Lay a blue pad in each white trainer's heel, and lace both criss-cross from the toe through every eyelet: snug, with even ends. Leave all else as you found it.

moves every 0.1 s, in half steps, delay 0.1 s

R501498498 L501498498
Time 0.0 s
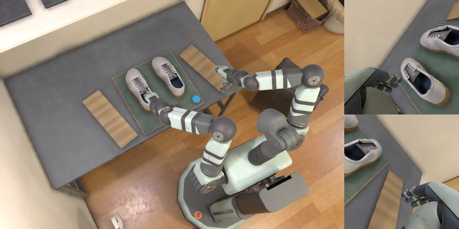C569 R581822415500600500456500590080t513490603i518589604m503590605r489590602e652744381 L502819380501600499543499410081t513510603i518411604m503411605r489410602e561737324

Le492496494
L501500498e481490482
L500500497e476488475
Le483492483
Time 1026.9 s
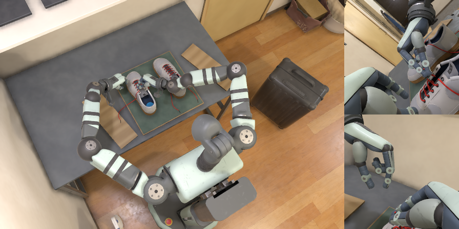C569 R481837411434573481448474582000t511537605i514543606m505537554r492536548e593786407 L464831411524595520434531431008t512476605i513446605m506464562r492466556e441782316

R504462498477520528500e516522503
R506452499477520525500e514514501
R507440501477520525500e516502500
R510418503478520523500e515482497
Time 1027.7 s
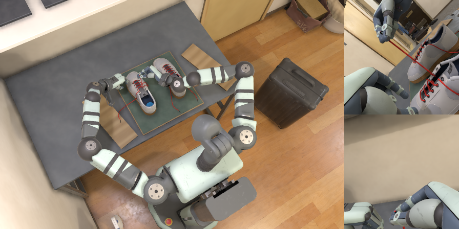C569 R483812412410541485479489597000t511537605i514543606m505537554r492536548e601784406 L464831411524595520434531431008t512476605i513446605m506464562r492466556e441782316

R515392504483514517500
R510410503489510514500
R506430502494506508500
R504450501
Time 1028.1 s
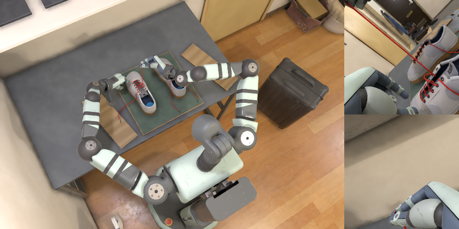C569 R486788414404527491490499600000t512537605i514543606m505537554r492536548e602774404 L464831411524595520434531431008t512476605i513446605m506464562r492466556e441782316

R503466500
R501482498
hold
hold
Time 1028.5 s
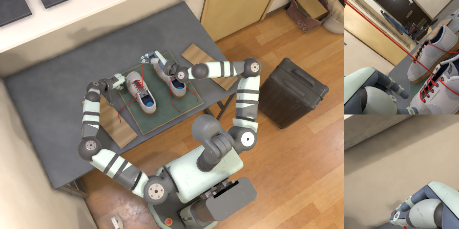C569 R487780415404526491491500600000t512537605i514543606m505537554r492536548e602770402 L464831411524595520434531431008t512476605i513446605m506464562r492466556e441782316

R503498497
hold
R503496497 L501496496501496496500
R501494498 L500492490500494490500
L499488486500488482500
L497482482500484474500
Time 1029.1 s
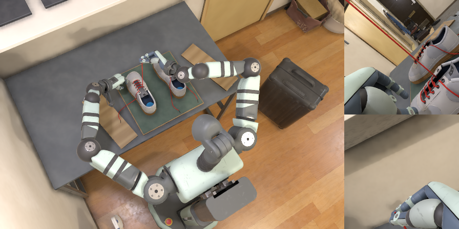C569 R487779414404525491491500600000t511537605i514543606m505537554r492536548e602770402 L464831410526594520437533430008t512476605i513446605m506464562r492466556e440782314

R501502496 L498480477501482470500
R503506497 L499478476501480467500
R501508498 L498478477501480467500
R503508500 L498478477501480467500
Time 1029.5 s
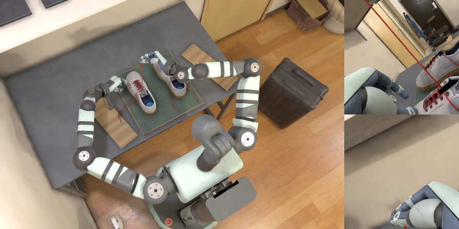C569 R486780414404526491491500600000t512537605i514543606m505537554r492536548e602770402 L464827406542587524454544423008t512476605i513446605m506464562r492466556e435788306

L498478477501480467500
L499478476500480466500
L501478477501480467500
L501478480501480467500
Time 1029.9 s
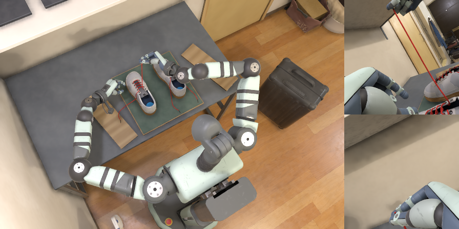C569 R487781414404526491491500600000t512537605i514543606m505537554r492536548e602770403 L463822402557576531477552418008t512476605i513446605m506464562r492466556e431793296

R501500498 L501478480501480467500e496532461
L502478481501480467500
L506480484501480467500
L506478487501480467500
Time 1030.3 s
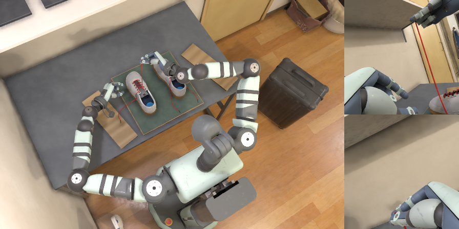C569 R486781414404526491491500600000t512537605i514543606m505537554r492536548e602771403 L464817398568561541502554416008t512476605i513446605m506464562r492466556e430799287

L509480489501480467500
L510478490501480467500
L511480493501480467500
L514478496503480468500
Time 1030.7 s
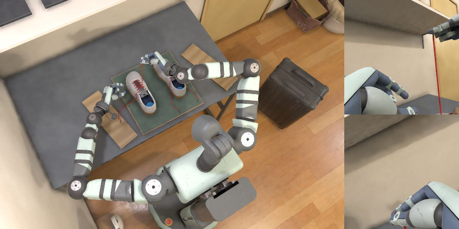C569 R486781414404526491491500600000t512537605i514543606m505537554r492536548e602771403 L465813397574543551526551418008t512476605i513446605m506464562r492466556e430802281

L516478500503480468500
L517478501501480467500
L520478504501480467500
L523476506500480469500
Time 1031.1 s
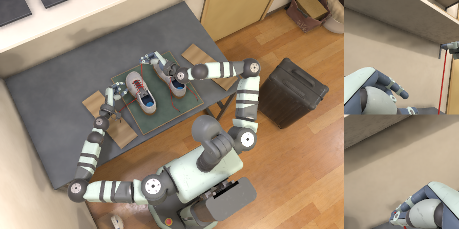C569 R486781414404526491491500600000t512537605i514543606m505537554r492536548e602771403 L467808397574526562549543424008t512476605i513446605m506464562r492466556e430805279

L525478510500480469500
L525478513501480467500e502518525
L525476513503480468500e504522532
L525476513500480469500e507522539
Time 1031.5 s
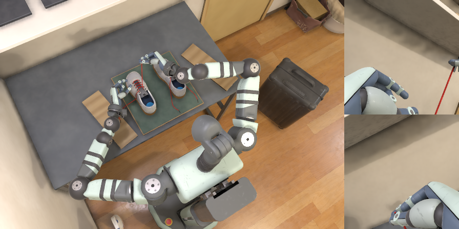C569 R486781414404526491491500600000t512537605i514543606m505537554r492536548e602771403 L472803399569509572567529432008t512476605i513446605m506464562r492466556e430807283

L528478513500480469500e507518545
L528476516501480467500
L529478519501480470500
L531478523500482474500
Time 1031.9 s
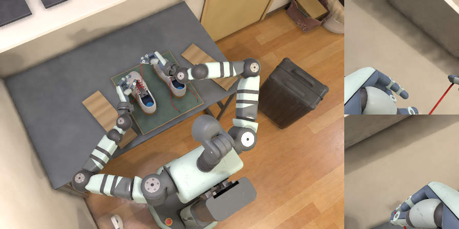C569 R486781414404526491491500600000t512537605i514543606m505537554r492536548e602771403 L476798402560495580580514441008t512476605i513446605m506464562r492466556e432811291

L526484524501490483500
L521488525501496493500
L511494515
hold
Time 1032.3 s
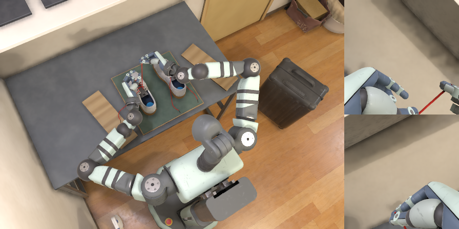C569 R487781415404526491491500600000t512537605i514543606m505537554r492536548e602771403 L481794408550486585586500449008t512476605i513446605m506464562r492466556e435813302

L501498498
hold
L503498500
L507496504
L512492510
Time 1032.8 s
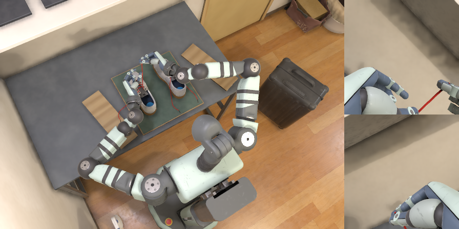C569 R487781414404526491491500600000t512537605i514543606m505537554r492536548e602771403 L482794409550486585586500449008t512476605i513446605m506464562r492466556e435813303

L522488521
L527484527
L524488525
L516492518e512506526
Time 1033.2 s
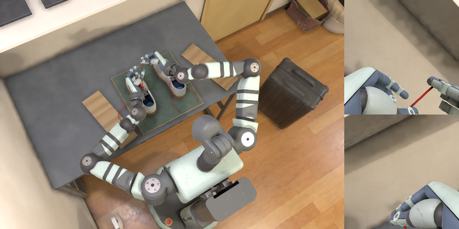C569 R486781414404526492491500600000t512537605i514543606m505537554r492536548e602771403 L486792413550486585586500449008t512476605i513446605m506464562r492466556e437812309

L508498509
hold
hold
hold
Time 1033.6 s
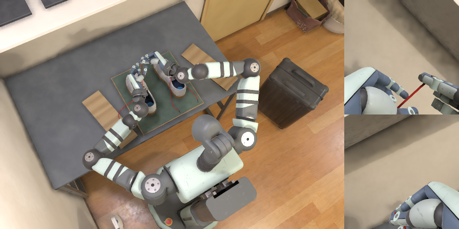C569 R487781414404526491491500600000t512537605i514543606m505537554r492536548e602771403 L488791416550486585586500449008t512476605i513446605m506464562r492466556e439813312

L501498498
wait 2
Lt500498500i500501500
Lt500494500i500504500
Lt500494500i500505500
Lt500494500i500505500
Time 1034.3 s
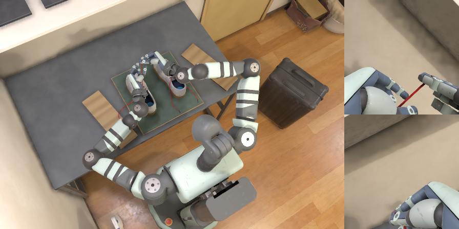C569 R487781414404526491491500600000t512537605i514543606m505537554r492536548e602771403 L488791416550486585586500449004t512472605i513448606m506464562r492466556e439813312

Lt500494500i501506500
Lt500494500i501506500
Lt500495500i501506500
Lt500496499i500504499r500500499
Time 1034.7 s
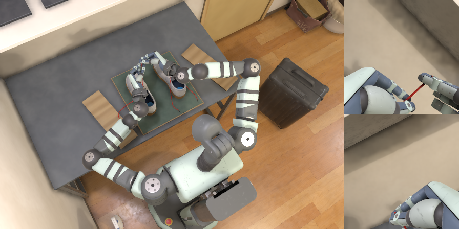C569 R487781414404526491491500600000t512537605i514543606m505537554r492536548e602771403 L488791416550486585586500449000t512466605i514454606m506464562r492466556e439813312

Lt501492497i501508497m500500498r500500498
Lt500491497i501508497m500500497r500500497
hold
Lt501490498i501506498m500500497r500500498
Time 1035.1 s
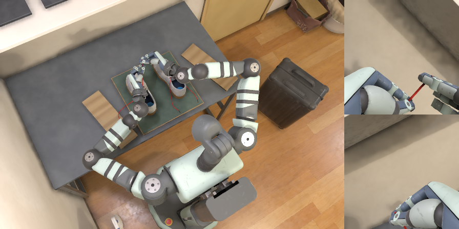C569 R487781414404526491491500600000t512537605i514543606m505537554r492536548e602771403 L488791416550486585586500449000t512466605i514459605m506464560r492466554e439813312

Lt501489498i501506498m500500497r500500498
Lr500500498
R507496498t502508498i501493498m500500501r500500501 Lt502488497i501507497m500500498r500500498
R514494499t501498499i499501499m500500502r500499504 Lm500500498r500499498
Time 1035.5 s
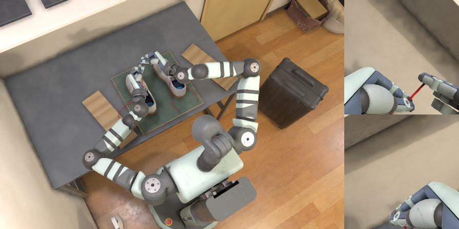C569 R487781414404526491491500600000t512537605i514543606m505537554r492536548e602771403 L488791416550486585586500449000t511465606i514458605m506463557r492466551e439813312

R524492499t501490499i499509500m500499506r500498507
R534490500t501488499i498511500m500499504 Lt502488496i502508497m500500499
R542500506507494498500t501489499i499510500m500501504r500499504 L493502496497500503500
R544512513516484493500t500494500i499505500m500500502 L480506499496502507500i501508497
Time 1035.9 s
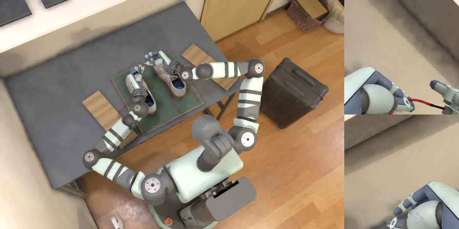C569 R492780415404526491491500600003t512528605i513552605m505537559r492534554e606771402 L488791416551486585586500449000t512465606i515459605m506463556r492465550e439813312

R538526516523476491500m500500502 L459512502493504515500
R530532517527474489500 L438520503487506523500
R523534516527474489500m500500501 L422526500483508527500
R521534515527472489500m500500501 L415530500479510529500
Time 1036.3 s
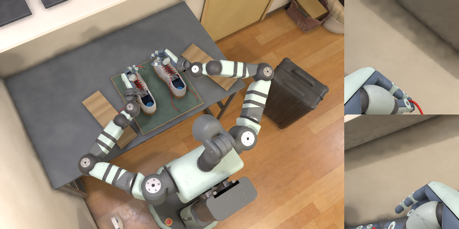C569 R499786418408535481475484595009t512524605i513554605m505537561r492533555e618778401 L478795417554499584584507446000t511466606i514459605m506463556r492465550e435810306

R521532515527472489500 L428530500479510529500
R523534516529472487500 L444528498480510530500
R521534515529472487500 L459530497479510532500
R520534514527474489500 L465528495479510532500
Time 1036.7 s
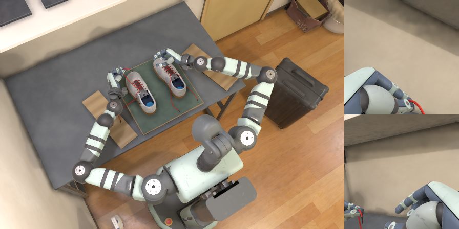C569 R504793421416547472455470584009t512524605i513555605m506537562r492533555e625783400 L464802417557523579577517439000t511465606i514459605m506463556r492465550e432803298

R517534511527474489500 L472528493480510530500
R514534511526474488500e496514505 L479528491480510530500
R510534510526472488500 L486528491480510530500e499486504
R508532509527472489500 L488528493480510530500e504488508
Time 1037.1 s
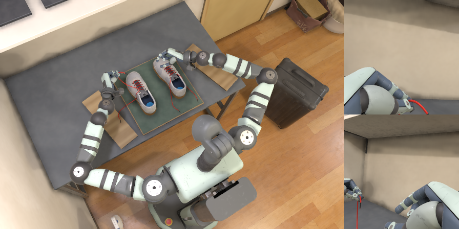C569 R507801424427560467437460567009t512524605i513555605m506537562r492533555e626786400 L458809415555546570568524431000t511465606i514459605m506463556r492465550e431799296

R505532507527474489500 L492530494480510530500e501488514
R502532504527474489500 L494528492479510532500
R497532503527472489500 L498528490479510532500
R493534502527472489500 L499528489479510532500
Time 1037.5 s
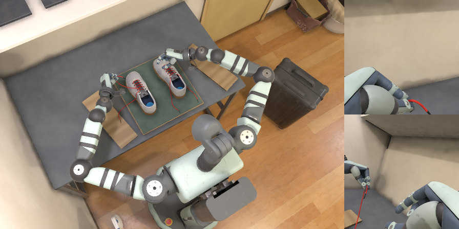C569 R508809426439572467423455545009t512524605i513555605m506537562r492533555e623786402 L456816414546567558557527423000t511465606i514459605m506463556r492465550e432796298

R489532501527474489500 L503528490480510530500
R486534499527474489500 L506528489480510530500
R483534496527474489500 L513530490480510530500
R478532495527474489500 L520528488480510530500
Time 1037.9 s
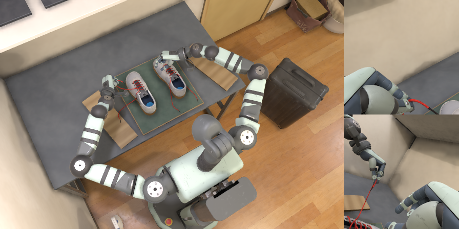C569 R506816427451582471413455519009t512524605i513555605m506537562r492533555e616784404 L457823412533583545546527415000t511465606i514459605m506463556r492465550e433791301

R477532494529474487500 L531526487480510530500
R477532494526474488500 L543524486480510530500
R479532493526474488500 L556524486480510530500
R479530493526476490500 L562522484483508527500e526482550
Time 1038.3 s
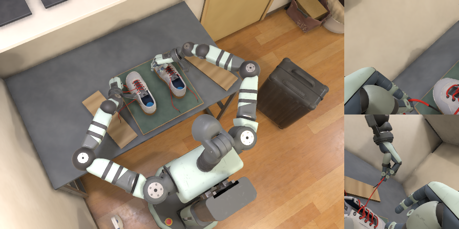C569 R502824426463591480408461494009t512524605i513555605m506537562r492533555e605780405 L463830409516594531534524409000t511465606i514459605m506463556r492465550e435786307

R484524494522480492500 L556516486487506523500e526488547
R488516495515486494500 L542510490490506515500
R493508496508492496500 L522504495495504509500
L508502496
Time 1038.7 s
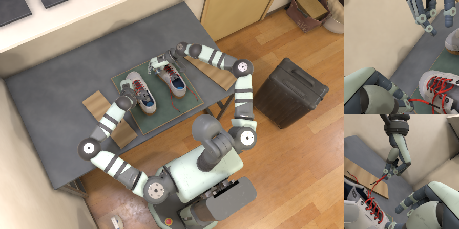C569 R499829426470595488408468477009t512524605i513555605m506537562r492533555e597778405 L473833407504598521526520406000t511465606i514459605m506463556r492465550e440783316

hold
hold
hold
hold
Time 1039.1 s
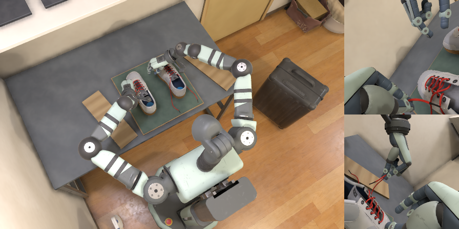C569 R498829426471595489408469477009t512524605i513555605m506537562r492533555e596778405 L473834407503598521526520406000t511465606i514459605m506463556r492465550e441782317

hold
hold
hold
hold
hold
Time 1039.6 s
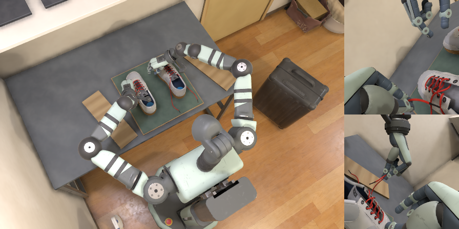C569 R498829426471595489408469477009t512524605i513555605m506537562r492533555e596778405 L473834407503598521526520406000t511465606i514459605m506463556r492465550e441782316

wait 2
L501498498500496497500
L501498498499490494500
L501498498500482490500
L503496497501476486500
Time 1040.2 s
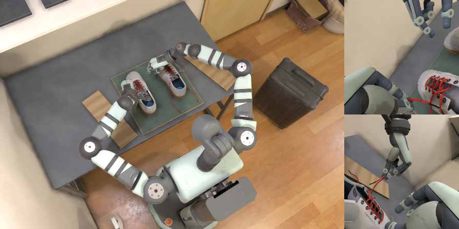C569 R498829426471595489408469477009t512524605i513555605m506537562r492533555e596778405 L473834407504598521529519406000t511465606i514459605m506463556r492465550e441782317

L501496496503472484500
L501498496502470481500
L501500498501472483500
L501502498501476486500
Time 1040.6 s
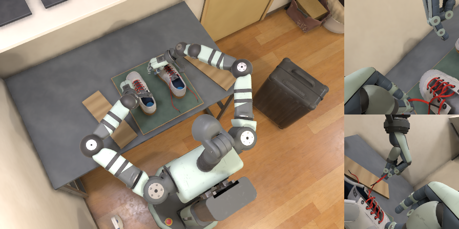C569 R498829426471595489408469477009t512524605i513555605m506537562r492533555e596778405 L473833406511597523549515414000t511465606i514459605m506463556r492465550e443782319

L501506498502484491500
L500510497501492496500
L500508497
hold
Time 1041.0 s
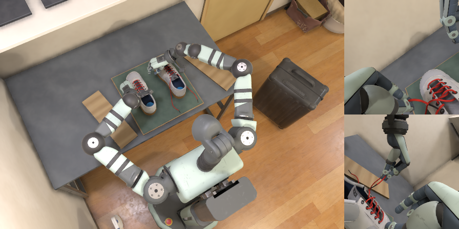C569 R498829426471595489408469477009t512524605i513555605m506537562r492533555e596778405 L473835407515595526560512421000t511465606i514459605m506463556r492465550e444782321

hold
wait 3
L503502497
L505504497
L505504497
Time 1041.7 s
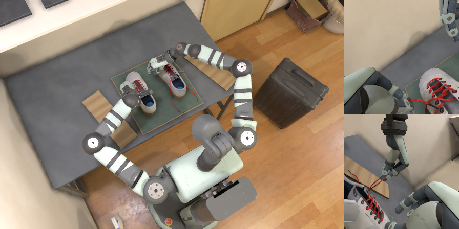C569 R498829426471595489408469477009t512524605i513555605m506537562r492533555e596778405 L473835407515595525560512421000t511465606i514459605m506463556r492465550e444782321

L503504500
L503504500
hold
L503500497
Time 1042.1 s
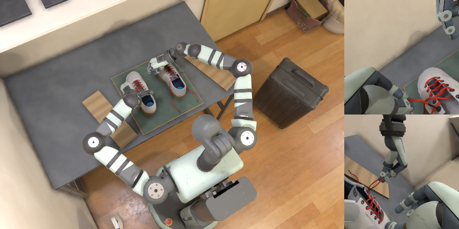C569 R498829426471595489408469477009t512524605i513555605m506537562r492533555e596778405 L474837407515595525560511421000t511465606i514459605m506463556r492465550e444783322

L503502497
L504504498
L504506498
L505506497
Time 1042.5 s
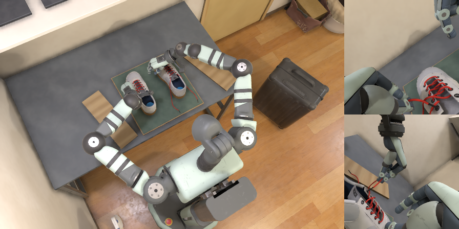C569 R498829426471595489408469477009t512524605i513555605m506537562r492533555e596778405 L474837407515595525560511421000t511465606i514459605m506463556r492465550e444783322

L505506497
hold
hold
hold
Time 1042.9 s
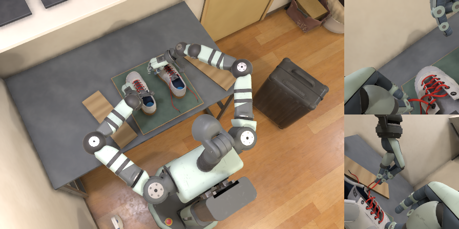C569 R498829426471595489408469477009t512524605i513555605m506537562r492533555e596778405 L475839407515595525560511421000t511465606i514459605m506463556r492465550e444784322

hold
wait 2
L498500499502504501500
L497502500503510503500
L494508501505520504500e479526475
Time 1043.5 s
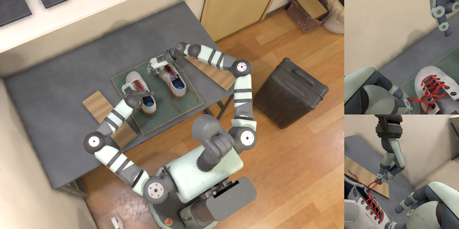C569 R498829426471595489408469477009t512524605i513555605m506537562r492533555e596778405 L475839407515595526559512420000t511465606i514459605m506463556r492465550e444784322

L492510501506530505500
L490512500511534506500
L492510501511536506500
L493512499511538506500
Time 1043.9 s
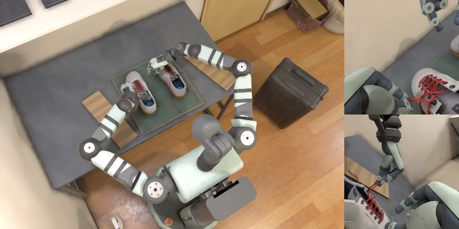C569 R498829426471595489408469477009t512524605i513555605m506537562r492533555e596778405 L474841408517595527543518411000t511465606i514459605m506463556r492465550e439789315

L497512500511536506500
L499512502509530505500
L502510501506524505500
L507506501503516503500
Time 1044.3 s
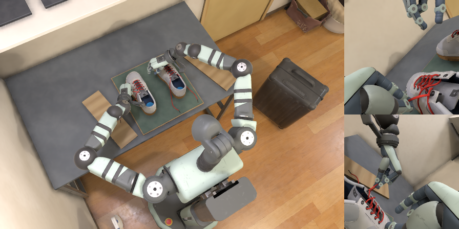C569 R498829426471595489408469477009t512524605i513555605m506537562r492533555e596778405 L473843408520593530519526405000t511465606i514459605m506463556r492465550e435793309

L514504499
L515504497500498497500
L514504496498494496500
L509502495498486490500
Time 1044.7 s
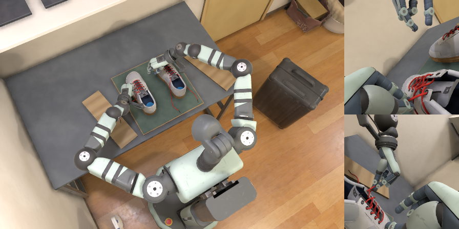C569 R498829426471595489408469477009t512524605i513555605m506537562r492533555e596778405 L474844408521593530513528405000t511465606i514459605m506463556r492465550e435794308

L506500492496476486500e502508510
L505498491494470485500
L505498491493470489500
L504498493495476493500
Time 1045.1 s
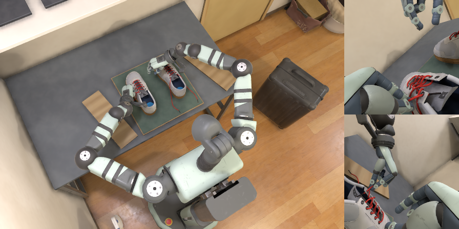C569 R498829426471595489408469477009t512524605i513555605m506537562r492533555e596778405 L476845407525592530529522407000t511465606i514459605m506463556r492465550e436795310

L502498494495484496500
L501498496497492497500
hold
hold
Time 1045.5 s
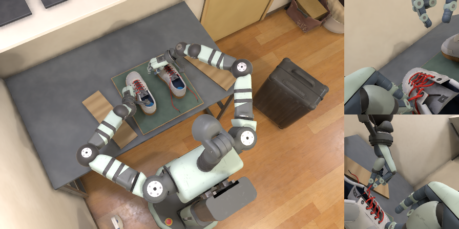C569 R498829426471595489408469477009t512524605i513555605m506537562r492533555e596778405 L476845406525592530541518411000t511465606i514459605m506463556r492465550e437793312

hold
Lt502489497i501506498
Lt502497499i500499500m500500503r500501502
Lt502505499i499491501m500500505r500501505
Lt502508499i498487501m500500505r500501505
Lt502509499i498485501m500500504r500500504
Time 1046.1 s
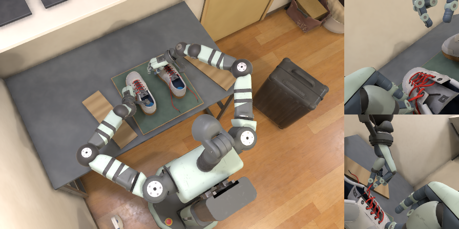C569 R498829426471595489408469477009t512524605i513555605m506537562r492533555e596778405 L476845406525592530541518411000t512467605i514456606m506463559r492466553e437793312

Li499493499r500500502
Lt500502500i500498499
Li500502499
L501494498i500501500
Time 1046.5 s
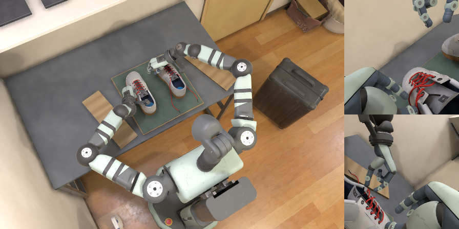C569 R498829426471595489408469477009t512524605i513555605m506537562r492533555e596778405 L476845406525592530541518411006t513474605i513447605m506463562r492466556e437793312

L500486497
L499478494
L498474493499498502500
L504476498495498506500
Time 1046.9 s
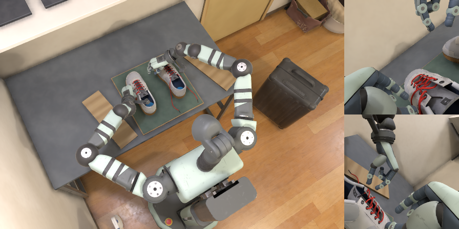C569 R498829426471595489408469477009t512524605i513555605m506537562r492533555e596778405 L476842406524592530541518411006t513474605i513448605m506463562r492466556e437792312

L515480504489496514500
L523486506483494520500
L529490509481492526500
L532492511478492526500
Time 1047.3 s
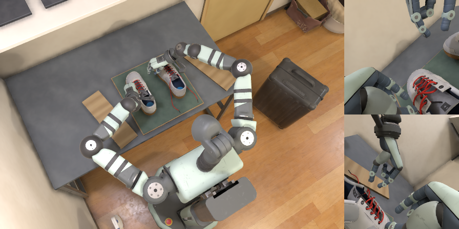C569 R498829426471595489408469477009t512524605i513555605m506537562r492533555e596778405 L478839406513597522543514411006t513474605i513448605m506463562r492466556e442785319

L532492511478490526500
L531492510478490526500e590450570
L529494509478492526500e598446560
L523498506484494523500e585462547
